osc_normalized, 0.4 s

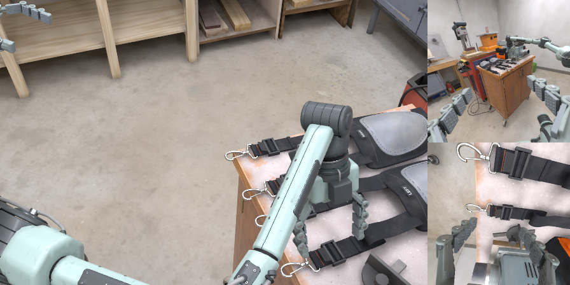R 354 -658 880, -21 -27 -94, 69 -72 5, 95. L 465 56 1042, 9 -98 -16, -99 -10 7, 116. Camera -98 -646 1574, 61 30 -73, 43 -90 0

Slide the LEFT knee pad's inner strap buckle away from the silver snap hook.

[0.058, -0.063, -0.122, -0.013, 0.243, 0.090, -0.64, 0.000, 0.000, 0.000, 0.000, 0.000, 0.000, -1.00]
